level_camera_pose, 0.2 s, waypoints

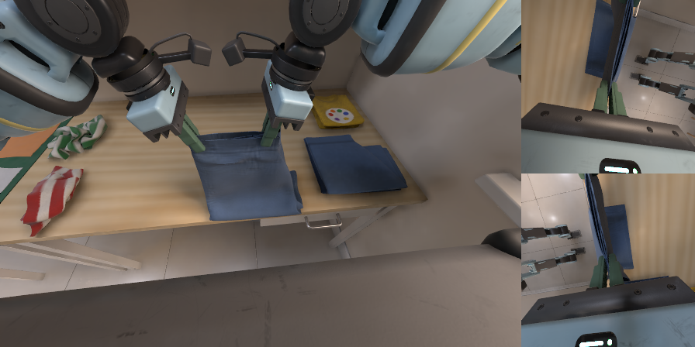R 11 244 263, -26 97 1, -14 -4 99, 6. L -123 243 247, 25 97 7, 13 3 -99, 5. Base. Head -6 54. Camera 1301, 0 81 58, 100 0 0
R503561316474597501486496599006 L469561312525597507513503401005 B500500500 E500500

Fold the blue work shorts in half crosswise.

R504561305474597498486498599006 L470561300525597503513500401000
